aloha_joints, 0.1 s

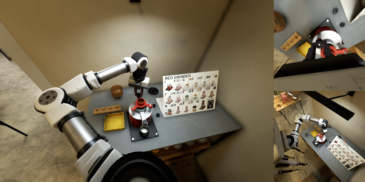R joints -60 97 79 114 79 97 135, 680 22 199, 0 0 -100, -17 -98 0, 25. Torso joints 637. Base. Head 4 44. Camera 251 5 633, 72 5 -69, 6 -100 0
[-1.052, 1.700, 1.375, 1.983, 1.375, 1.698, 2.361, 0.23, 0.637, 0.000, 0.000, 0.000, 0.065, 0.761]

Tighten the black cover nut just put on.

[-1.045, 1.676, 1.358, 1.983, 1.390, 1.722, 2.734, 0.20, 0.636, 0.000, 0.000, 0.000, 0.064, 0.762]
